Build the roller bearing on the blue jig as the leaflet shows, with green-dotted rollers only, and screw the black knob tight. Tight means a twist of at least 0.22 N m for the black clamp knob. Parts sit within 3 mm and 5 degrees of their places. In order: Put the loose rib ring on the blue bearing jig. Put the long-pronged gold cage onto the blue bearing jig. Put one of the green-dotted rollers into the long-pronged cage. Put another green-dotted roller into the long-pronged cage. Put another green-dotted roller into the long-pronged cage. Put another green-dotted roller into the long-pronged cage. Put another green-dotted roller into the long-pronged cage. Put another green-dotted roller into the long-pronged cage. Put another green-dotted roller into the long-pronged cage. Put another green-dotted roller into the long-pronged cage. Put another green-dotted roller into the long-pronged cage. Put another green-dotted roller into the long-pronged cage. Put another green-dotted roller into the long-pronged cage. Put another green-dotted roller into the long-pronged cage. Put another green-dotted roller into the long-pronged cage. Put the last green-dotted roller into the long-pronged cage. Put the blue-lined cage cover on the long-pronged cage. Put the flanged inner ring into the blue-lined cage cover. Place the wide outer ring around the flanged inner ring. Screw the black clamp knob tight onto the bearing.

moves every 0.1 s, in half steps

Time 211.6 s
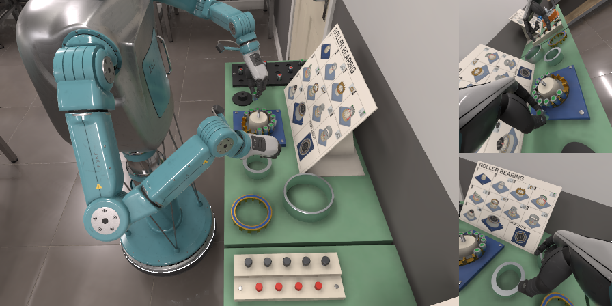C548 R514660398500591542600500500042t515507624i515586625m507544574e431644344 L514669473500600501447499585005t515469624i516442625m507455563e469629559

L447500403499510501500
L450502410500510500500
L466512437
L480524465
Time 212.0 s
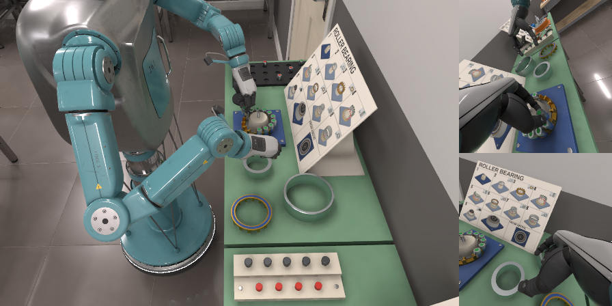C548 R514660398500591542600500500042t515507624i515586625m507544574e431644344 L505671458500600501451499587005t515469624i516442625m507455563e473634547

L492520488
L497510497
hold
hold
hold
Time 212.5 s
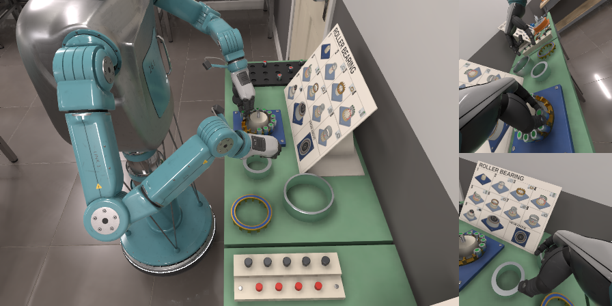C548 R514660398500591542600500500042t515507624i515586625m507544574e431644344 L505673457500600500451500587005t515469624i516442625m507455563e472636546

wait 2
L504504499500500503500
L506508498500500506500
L504512499498500504500
L501516499
